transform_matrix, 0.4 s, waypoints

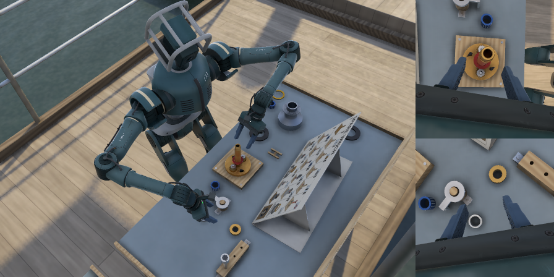R 517 -289 118, 25 43 -87, 86 -51 0, 61. L 385 20 177, -2 -54 -84, -100 3 0, 63. Base. Camera 1083 -711 1458, -50 39 -78, 67 74 -7
right matrix: 0.447 0.858 0.252 0.517 0.745 -0.513 0.426 -0.289 0.495 -0.002 -0.869 0.118; gripper: 0.061
left matrix: -0.026 -0.999 -0.022 0.385 -0.843 0.034 -0.537 0.020 0.537 0.004 -0.844 0.177; gripper: 0.063
base: 0.000 0.000 0.000

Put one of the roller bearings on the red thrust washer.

right matrix: 0.447 0.858 0.252 0.517 0.745 -0.513 0.426 -0.289 0.495 -0.003 -0.869 0.118
left matrix: 0.053 -0.998 0.029 0.370 -0.856 -0.060 -0.514 -0.133 0.515 0.003 -0.857 0.135
